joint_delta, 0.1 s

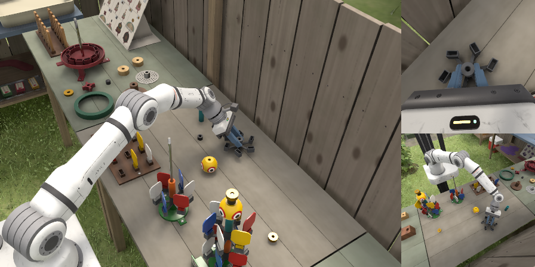R joints -23 67 56 -49 54 101, 814 168 887, 42 -49 -76, -76 -65 0, 24. Torso joints 541. Base. Camera 98 -665 1939, 40 61 -68, 84 -54 1

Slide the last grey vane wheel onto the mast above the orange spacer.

R499449528513519482476
